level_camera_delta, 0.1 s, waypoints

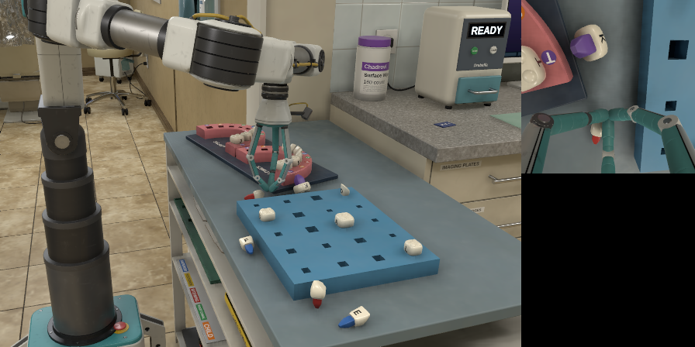R 30 491 1154, -3 99 -13, -20 -14 -97, 0, tips 0 -5 199, 4 3 200, -5 3 200. Base. Camera 527, 1 37 93, 100 -2 0

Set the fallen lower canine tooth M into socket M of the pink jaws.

R494481500505464513501t500502499i496498498m504497499 B500499500
